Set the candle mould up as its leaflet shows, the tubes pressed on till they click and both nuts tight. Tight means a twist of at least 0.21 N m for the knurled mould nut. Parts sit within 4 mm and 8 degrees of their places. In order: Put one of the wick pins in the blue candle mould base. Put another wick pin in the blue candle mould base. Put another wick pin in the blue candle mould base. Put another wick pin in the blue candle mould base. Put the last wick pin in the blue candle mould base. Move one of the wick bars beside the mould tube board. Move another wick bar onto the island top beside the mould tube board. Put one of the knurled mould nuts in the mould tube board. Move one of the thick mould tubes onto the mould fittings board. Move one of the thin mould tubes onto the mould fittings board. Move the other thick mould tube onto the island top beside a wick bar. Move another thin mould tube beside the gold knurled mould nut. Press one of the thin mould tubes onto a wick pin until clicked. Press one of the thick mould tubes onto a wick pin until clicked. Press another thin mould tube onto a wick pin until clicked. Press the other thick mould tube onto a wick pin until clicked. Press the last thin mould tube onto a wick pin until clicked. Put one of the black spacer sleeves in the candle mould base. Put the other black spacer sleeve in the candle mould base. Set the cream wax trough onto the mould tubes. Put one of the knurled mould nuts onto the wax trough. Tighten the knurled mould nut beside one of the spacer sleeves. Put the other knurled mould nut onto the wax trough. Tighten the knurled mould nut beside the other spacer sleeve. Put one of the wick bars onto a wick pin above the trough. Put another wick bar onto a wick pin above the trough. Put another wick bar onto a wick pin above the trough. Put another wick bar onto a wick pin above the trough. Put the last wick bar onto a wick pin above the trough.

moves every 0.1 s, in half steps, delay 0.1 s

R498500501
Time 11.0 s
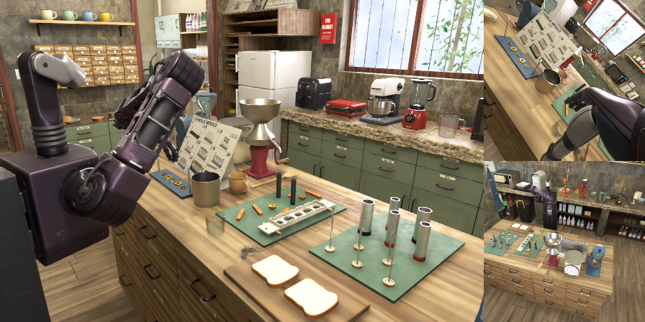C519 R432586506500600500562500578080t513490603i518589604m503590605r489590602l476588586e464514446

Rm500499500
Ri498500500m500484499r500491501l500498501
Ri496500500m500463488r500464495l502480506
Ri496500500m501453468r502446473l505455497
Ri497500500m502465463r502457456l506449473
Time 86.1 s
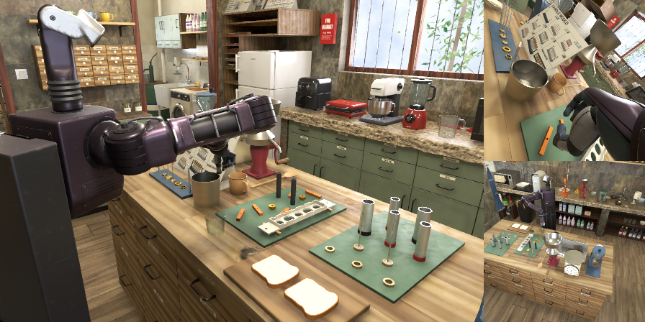C519 R483607532500600500535500594007t514526590i515553591m506537562r492534556l482533550e506539460

B474447500
B475450500
B478455500
B480459500
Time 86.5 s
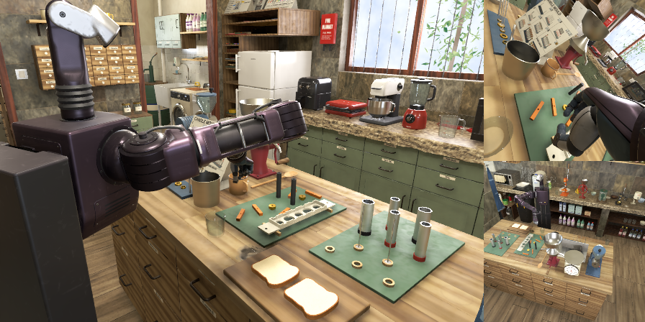C519 R497607512500600500535500594007t514526590i515553591m506537562r492534556l482533550e521539439

B483464500
B485469500
B488475500
B491482500
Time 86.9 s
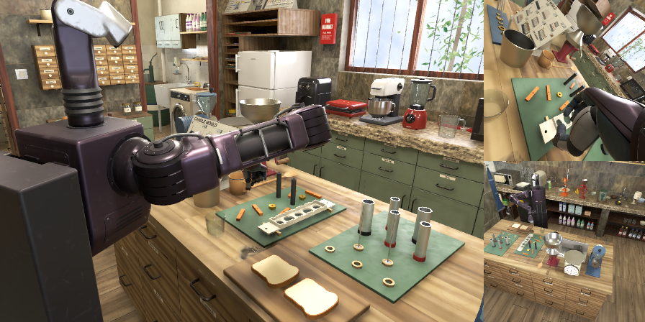C519 R507607499500600500535500594007t514526590i515553591m506537562r492534556l482533550e531539425

B494487500
B496493500
hold
hold
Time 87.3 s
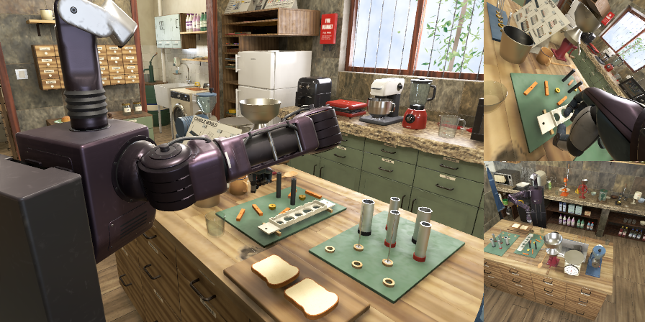C519 R509607495500600500535500594007t514526590i515553591m506537562r492534556l482533550e535539420

hold
R531500494
R568502487503500499500
R605502482
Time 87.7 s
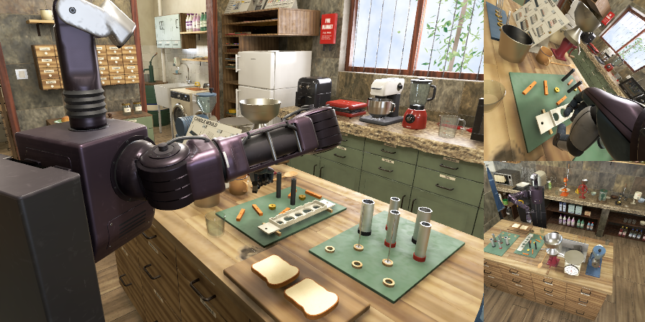C519 R513607495501600500535500594007t514526590i515553591m506537562r492534556l482533550e536539418

R625504479505500498500e525502436
R634502479
R638502481504502497500
R640502480504502497500
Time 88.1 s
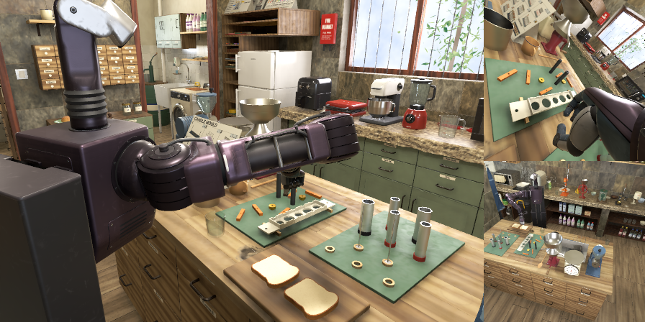C519 R537608491501600503534497594007t514526590i515553591m506537562r492534556l482533550e540540407

R641502479505502498500
R639502478506500497500e509532475
R638502479
R637504478504500497500
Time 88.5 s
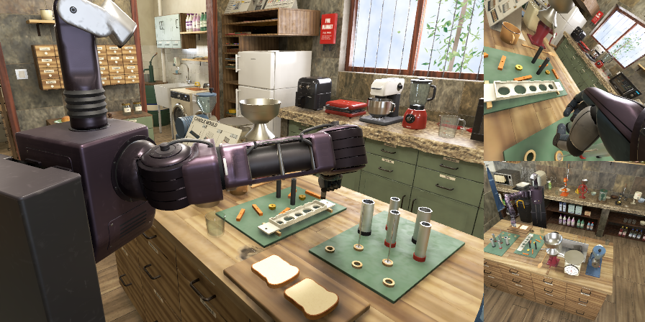C519 R565609487502600506535494593007t514526590i515553591m506537562r492534556l482533550e542543401

R626502482504500497500
R599502485504500497500
R571500491
R537500495502500496500
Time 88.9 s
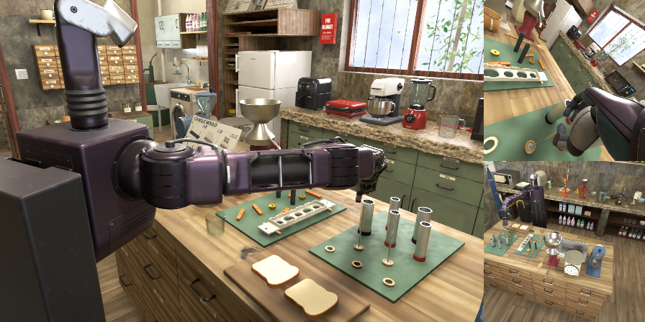C519 R588609483502600508536492593007t514526590i515553591m506537562r492534556l482533550e542553405

R513500498
hold
R496498498
hold
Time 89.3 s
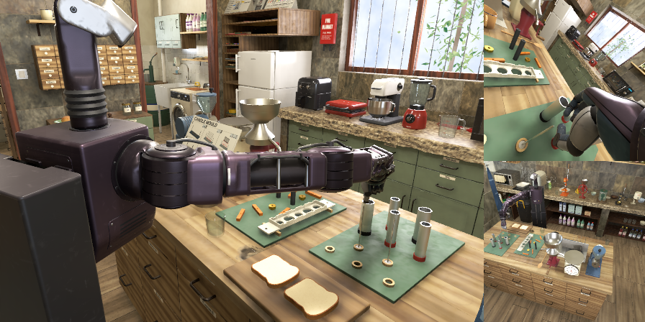C519 R592610483503600508535491593007t514526590i515553591m506537562r492534556l482533550e540555408

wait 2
R496516500
R496536500
R496550500
R496550498
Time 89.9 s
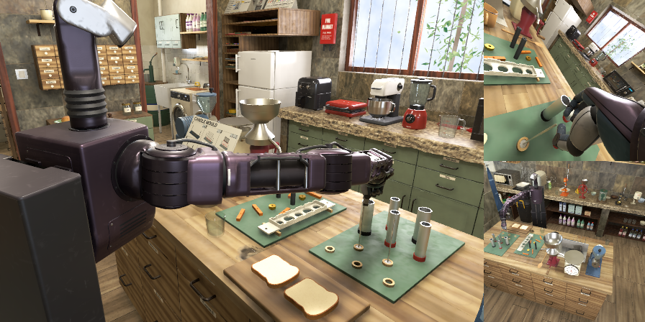C519 R592613483503600508535491593007t514526590i515553591m506537562r492534556l482533550e540557409

R496546500
R496538498
R496524498
R496510498
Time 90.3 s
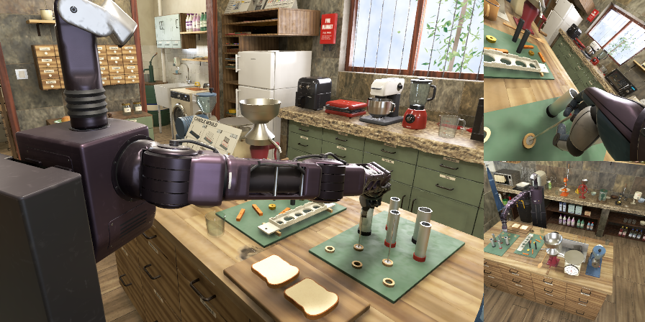C519 R592622483503600508535491593007t514526590i515553591m506537562r492534556l482533550e538564412

R496502498500500500500
hold
hold
hold
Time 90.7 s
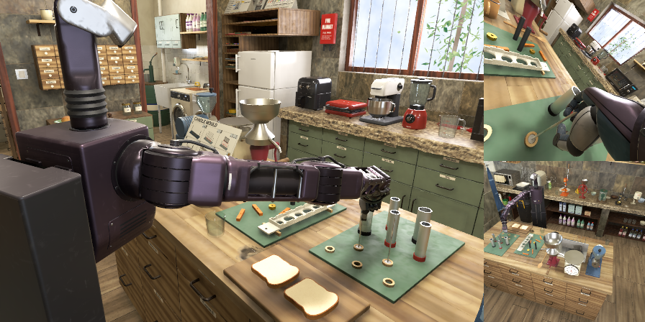C519 R592624483503600508535491593007t514526590i515553591m506537562r492534556l482533550e537565413

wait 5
R495496497t500504500i500495500
hold
hold
R496498498t500502500i501495500
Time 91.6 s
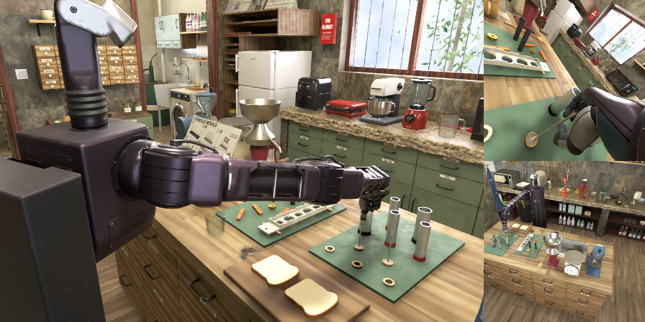C519 R592624483503600508535491593002t514528590i515550592m506537562r492534556l482533550e537565413

Rt500502500i501495500
Rt500503500i501495500
Rt500503500i500496500
Rt500500499i500499499
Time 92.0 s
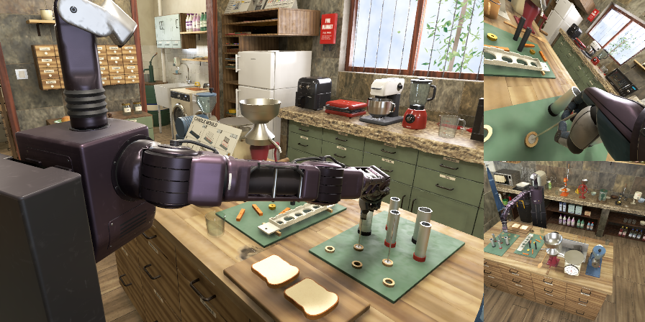C519 R592624483503600508535491593000t514531591i516545592m506537562r492534556l482533550e537565413

Rt501502498i501497498m500500498r500501498l500500499
Ri501497498m500500497r500500497l500500498
Rt500504498
R494482499m500500497r500500498l500500498
R494456499t500503499r500500498l500500498
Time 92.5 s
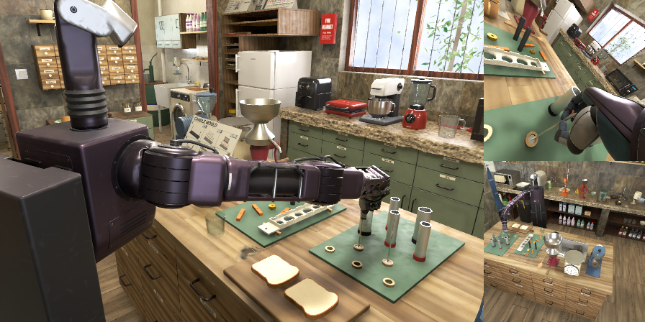C519 R592624483503600508535491593000t514531590i516544591m506537559r492534553l482533548e537565413

R496422498m500500497r500500498e517446473
R496394498l500501498
R496382498
R495382497t501503499i500497498r500501499
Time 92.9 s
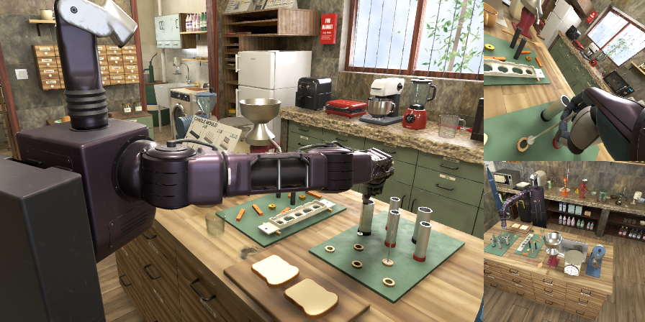C519 R592608483503600508536491593000t514531590i516544592m506537556r492534551l482533546e540556408

R496396498
R496416500
R496446500
R496472500
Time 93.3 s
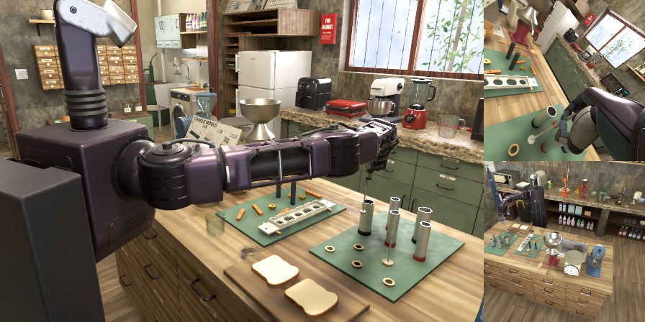C519 R592590483503600508536491593000t515531590i516544591m506537556r492534550l482534545e542546405

hold
hold
hold
B501501500
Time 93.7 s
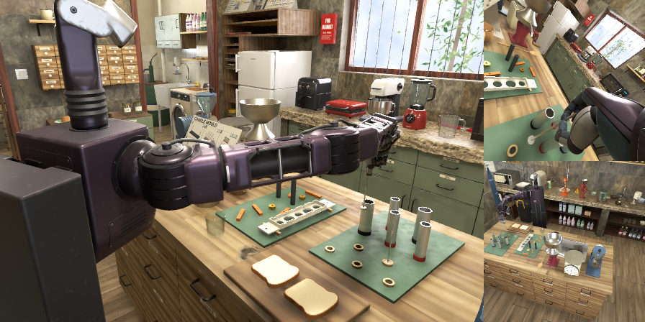C519 R592588483503600508536491593000t515531590i516544591m506537556r492534550l482534545e541545405

B503506500
B506513500
B509520501
B513527501
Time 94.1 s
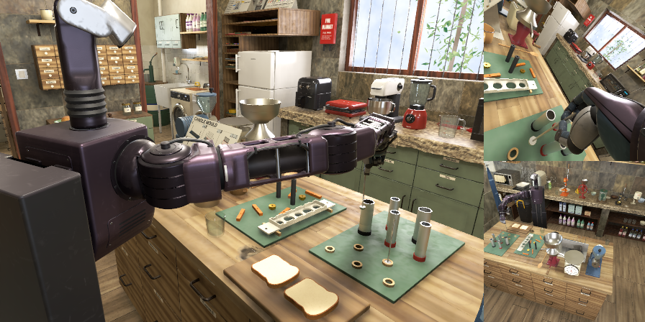C519 R590588485503600509536491593000t515531590i516544591m506537556r492534550l482534545e540545408

B516534501
B519540501
B521545501
B523550501
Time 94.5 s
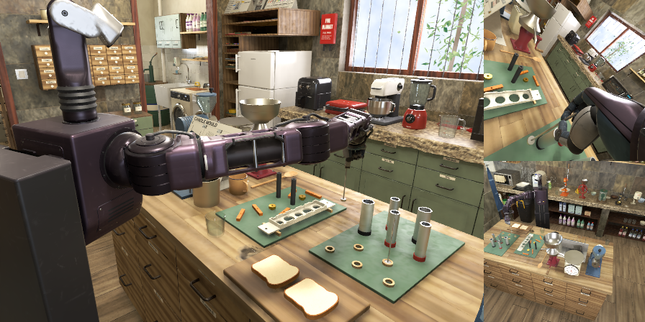C519 R579588500503600508535491593000t515531590i516544591m506537556r492534550l482534545e531544420

B525555501
B527558501
B529561502
B530564502
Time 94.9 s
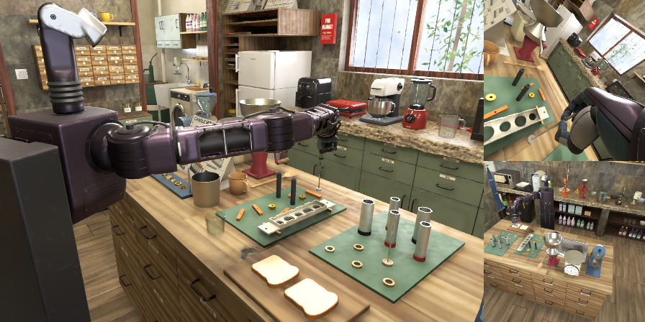C519 R563588521503600508535491593000t515531590i516544591m506537556r492534550l482534545e516545441

B531566502
B531566501
B531566501
B530565502
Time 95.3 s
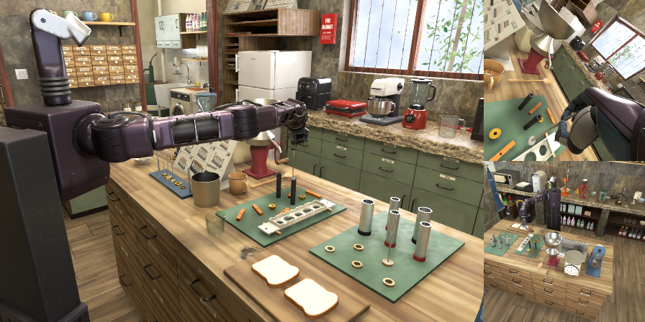C519 R544588547503600508534491593000t515531590i516544591m506537556r492534550l482534545e497545466

B530564502
B529561501
B528558501
B525554502
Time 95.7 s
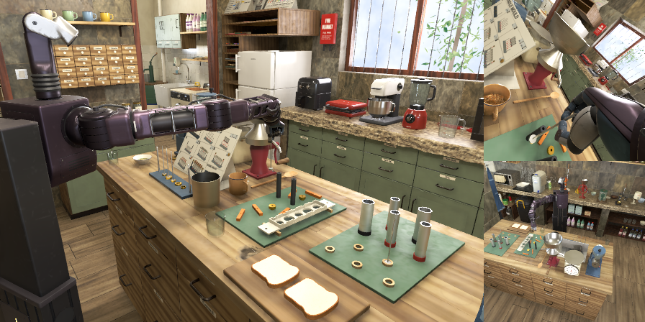C519 R526588572503600508534491594000t515531590i516544591m506537556r492534550l482534545e479545490

B523551502
B521546501
B519539500
B516533501
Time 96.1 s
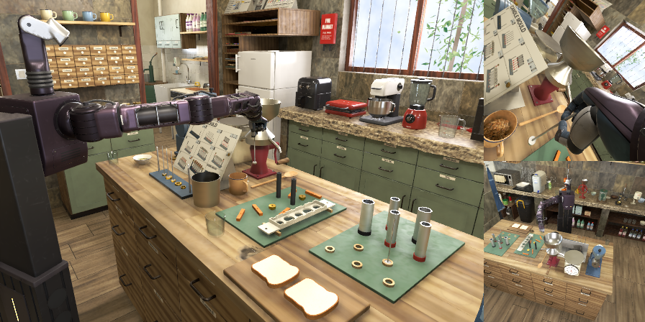C519 R511588591503600508534491594000t515531590i516544591m506537556r492534550l482534545e464545510

B513527501
B510521500
B506514500
B503507500
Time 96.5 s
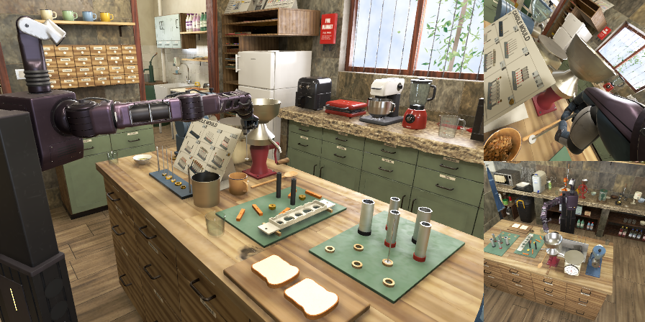C519 R504588600503600508534491594000t515531590i516544591m506537556r492534550l482534545e456545521

hold
hold
hold
hold
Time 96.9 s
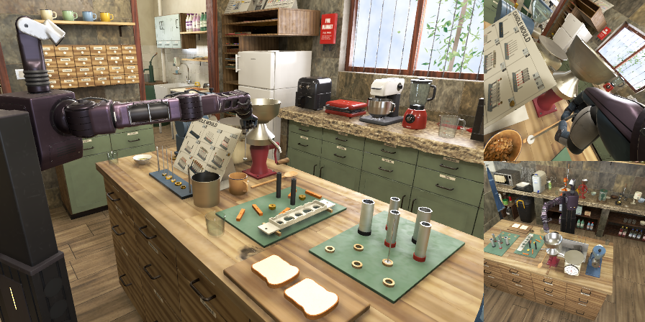C519 R504588601503600509534491594000t515531590i516544591m506537556r492534550l482534545e455545522

hold
hold
hold
hold
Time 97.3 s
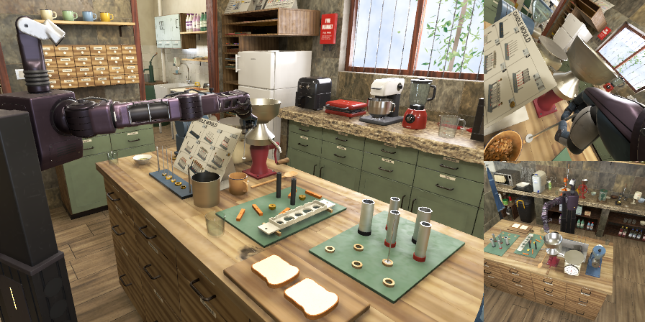C519 R503588601503600508533491594000t515531590i516544591m506537556r492534550l482534545e455545523

R497468498
R493436501
R476404502
R454396504
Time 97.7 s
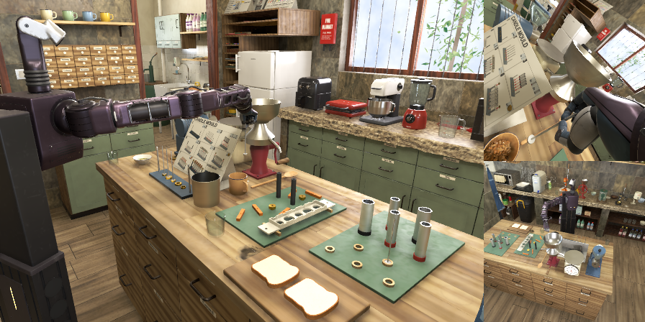C519 R503581601503600509534491594000t515531590i516544591m506537556r492534550l482534545e455542523

R419414509
R389448513e503458458
R371478516500502500500e501464462
R364492517
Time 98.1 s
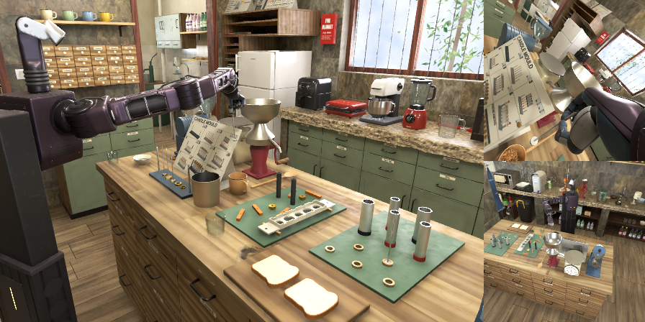C519 R487567603504600509534491594000t515531590i516544591m506537556r492534550l482534545e455534517

R363500519
R363500519
R364500517499502502500
R363498519e485472526
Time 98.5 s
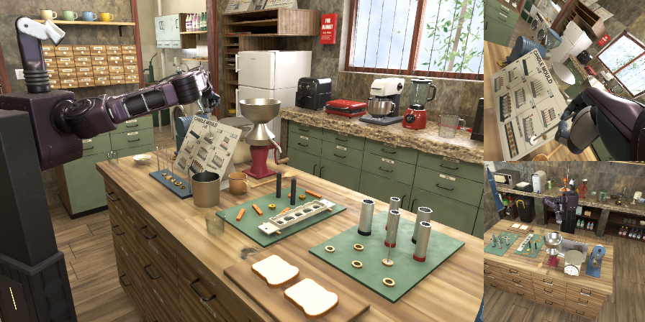C519 R461567607504600509535491593000t515531590i516544591m506537556r492534550l482534545e454529514

R365502520e481470537
R366510518e478474547
R381538515e481492549
R401570513500502500500e485508551
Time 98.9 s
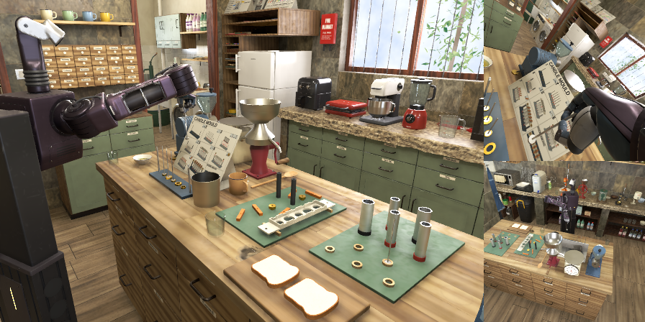C519 R436568611504600508535491593000t515531590i516544591m506537556r492534550l482534545e451523521

R439604509
R470620504
R491630500
R497632498e506570522
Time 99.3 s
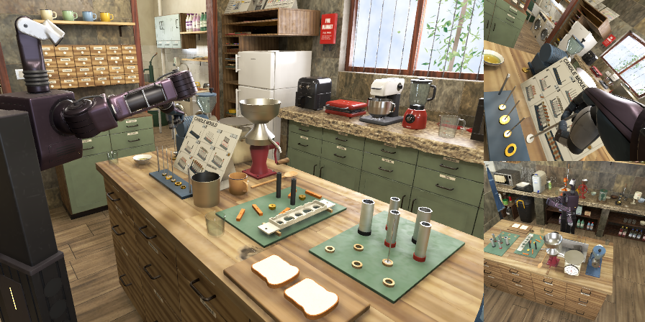C519 R425588613504600508536491593000t515531590i516544591m506537556r492534550l482534545e449529530

R498628499e502568522
R497618498
R497594498
R497566498
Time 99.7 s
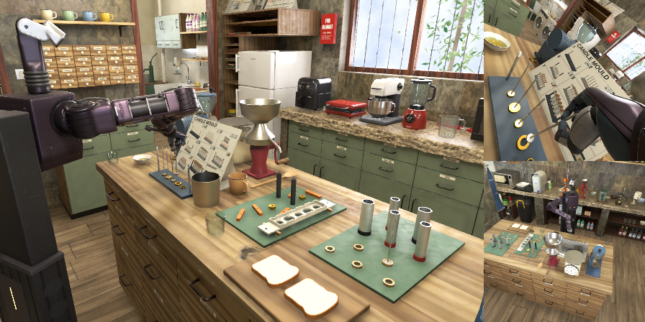C519 R425613613504600508536491593000t515531590i516544591m506537556r492534550l482534545e450543535

R498536499
R498516499
hold
hold
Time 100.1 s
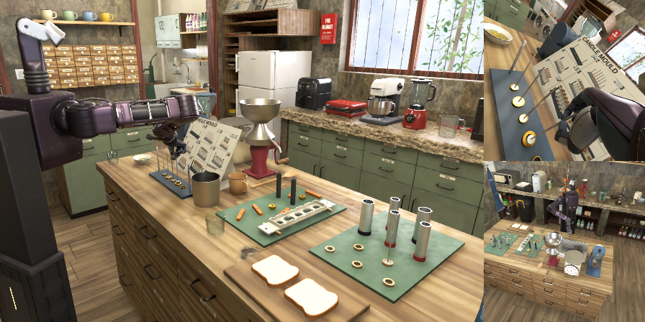C519 R425620613504600508536491593000t515531590i516544591m506537556r492534550l482534545e449549536

hold
hold
hold
hold
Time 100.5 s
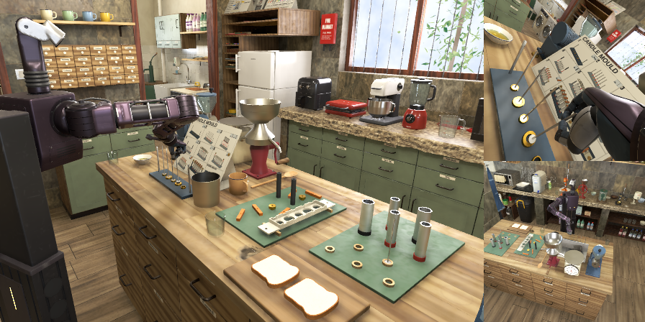C519 R425620613504600508536491593000t515531590i516544591m506537556r492534550l482534545e449549536

hold
hold
hold
R496502502
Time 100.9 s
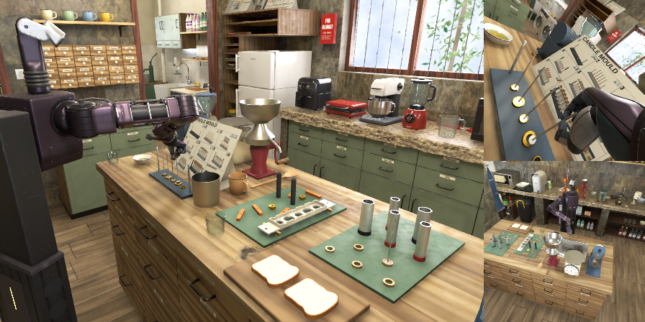C519 R425620613504600508536491593000t515531590i516544591m506537556r492534550l482534545e449549536

R497502505
R497502505
hold
R497500501
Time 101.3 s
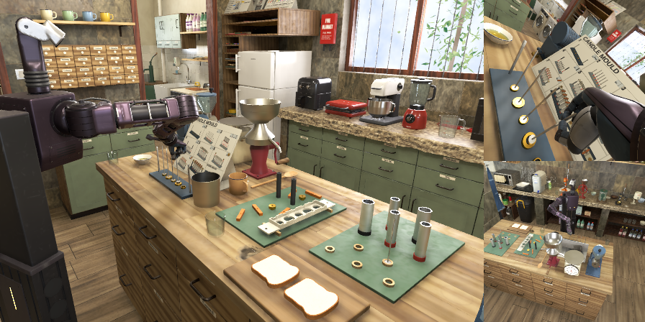C519 R425620614504600508536491593000t515531590i516544591m506537556r492534550l482534545e449550537

hold
hold
hold
hold
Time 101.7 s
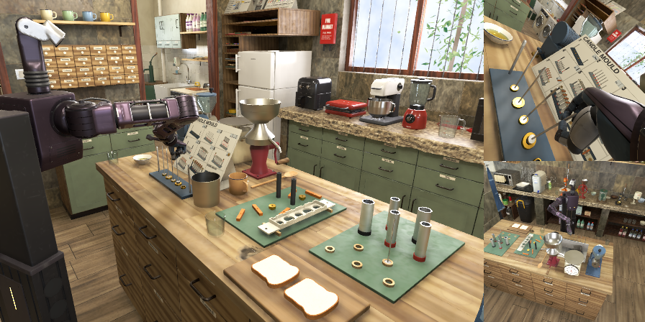C519 R425620614504600508536491593000t515531590i516544591m506537556r492534550l482534545e449550537

hold
R497500498
hold
R496502500
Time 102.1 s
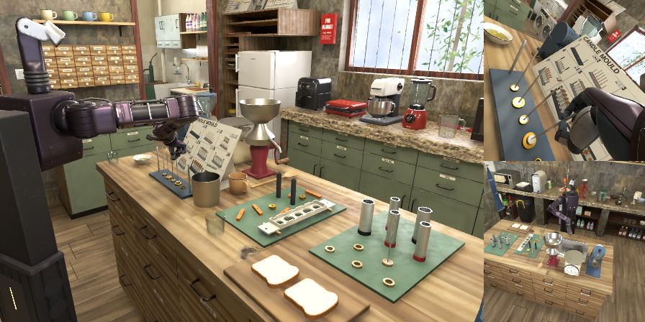C519 R425620614504600508536491593000t515531590i516544591m506537556r492534550l482534545e449550537

hold
R497502501
hold
R497502498
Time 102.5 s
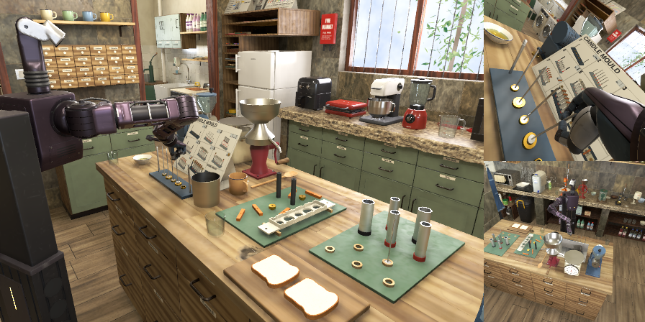C519 R425621614504600508536491593000t515531590i516544591m506537556r492534550l482534545e449550537

hold
R497502498
R498502499
R498502499
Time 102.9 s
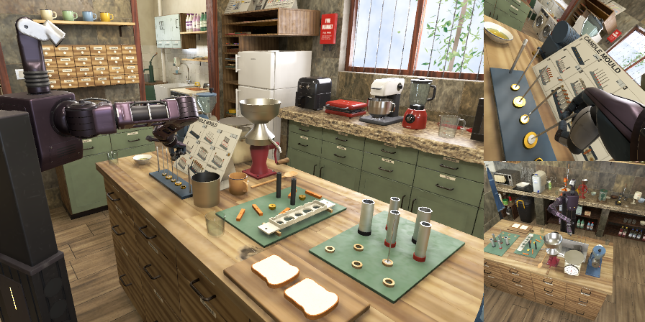C519 R425622614504600508536491593000t515531590i516544591m506537556r492534550l482534545e449550537

R498504499
R497504498
R496504500
hold
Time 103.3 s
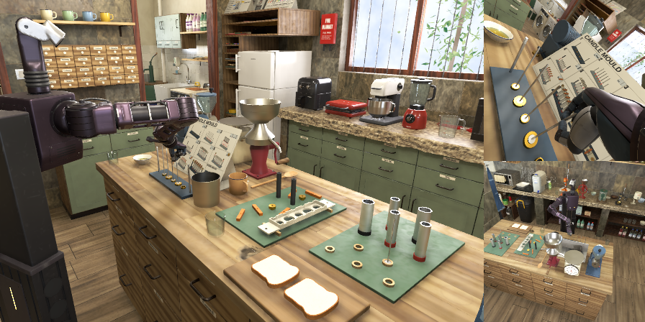C519 R425622614504600508536491593000t515531590i516544591m506537556r492534550l482534545e449551537

hold
hold
R498498499t500503499i501498499
R498496499t500501500i500499500
